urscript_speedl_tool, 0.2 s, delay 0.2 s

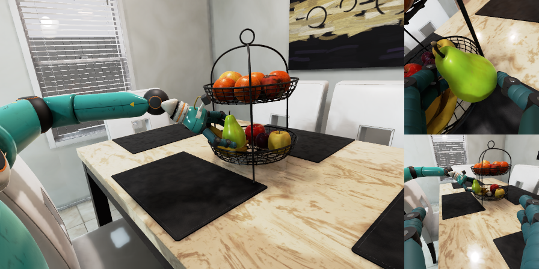R 241 60 142, -36 7 93, 93 0 36, 126, tips 0 -75 146, 12 74 147, -12 74 147. L 70 203 653, 87 49 7, -14 39 -91, 60, tips 0 42 145, 12 -35 146, -12 -33 146. Camera 1120, -2 29 96, 100 8 0

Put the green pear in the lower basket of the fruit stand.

speedl(in_tool([0.000, 0.000, 0.000, 0.00, 0.00, 0.00]), a=5) # right
rq_move(0) # right
set_thumb([0.000, 0.000, 0.000]) # right
set_index([0.000, 0.000, 0.000]) # right
set_middle([0.000, 0.000, 0.000]) # right
speedl(in_tool([-0.005, -0.067, 0.062, 0.27, 0.21, 0.12]), a=5) # left
rq_move(164) # left
set_thumb([0.000, 0.000, 0.000]) # left
set_index([0.000, 0.000, 0.000]) # left
set_middle([0.000, 0.000, 0.000]) # left
